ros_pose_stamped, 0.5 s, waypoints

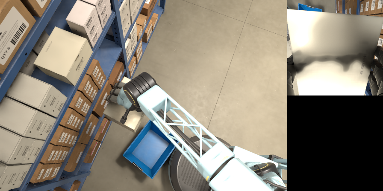R 678 -88 1279, 19 -1 -98, 98 -9 19, 144, tips 0 -83 178, 30 84 179, 0 84 180, -30 84 180. Camera 547 90 2203, 10 -24 -97, -92 -39 1
pose: {position: {x: 0.6775, y: -0.0884, z: 1.2788}, orientation: {x: 0.735, y: 0.671, z: 0.065, w: 0.069}}
gripper: {position: 0.1436}
thumb: {thumb_x: 0.0000, thumb_y: -0.0828, thumb_z: 0.1779}
index: {index_x: 0.0303, index_y: 0.0838, index_z: 0.1793}
middle: {middle_x: 0.0000, middle_y: 0.0841, middle_z: 0.1797}
ring: {ring_x: -0.0303, ring_y: 0.0840, ring_z: 0.1799}

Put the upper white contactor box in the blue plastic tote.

pose: {position: {x: 0.6162, y: -0.0587, z: 1.0912}, orientation: {x: 0.755, y: 0.650, z: 0.060, w: 0.070}}
gripper: {position: 0.1287}
thumb: {thumb_x: 0.0000, thumb_y: -0.0592, thumb_z: 0.1823}
index: {index_x: 0.0303, index_y: 0.0709, index_z: 0.1825}
middle: {middle_x: 0.0000, middle_y: 0.0723, middle_z: 0.1828}
ring: {ring_x: -0.0303, ring_y: 0.0727, ring_z: 0.1830}
